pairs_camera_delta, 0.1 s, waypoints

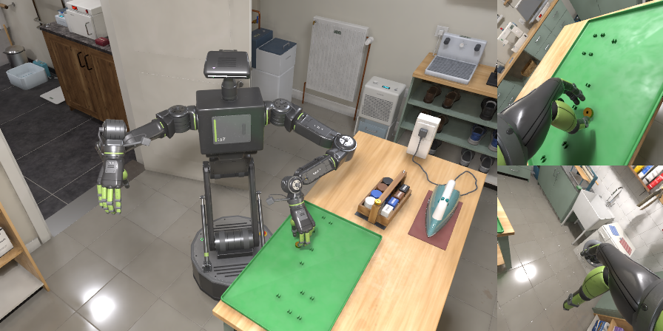R -414 105 1286, 0 77 64, -4 64 -77, 96, tips 15 -12 123, 21 106 124, 4 106 125, -13 107 122, -28 104 102. L 193 285 1533, 0 76 65, -42 -59 69, 34, tips 15 -22 124, 24 -71 126, 6 -71 125, -10 -40 66, -21 -39 59. Base. Camera 1256, 0 -77 -64

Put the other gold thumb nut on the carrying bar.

R: position x=+0 y=+0 z=+0 thumb thumb_x=+0 thumb_y=+0 thumb_z=+0 | L: position x=+4 y=+12 z=+13 grip=+1 thumb thumb_x=+0 thumb_y=+0 thumb_z=+0 index index_x=+0 index_y=+0 index_z=+0 middle middle_x=+0 middle_y=+0 middle_z=+0 ring ring_x=+0 ring_y=-1 ring_z=+0 little little_x=+1 little_y=+0 little_z=-1 | base forward=+0 left=+0 turn_left=+0.1
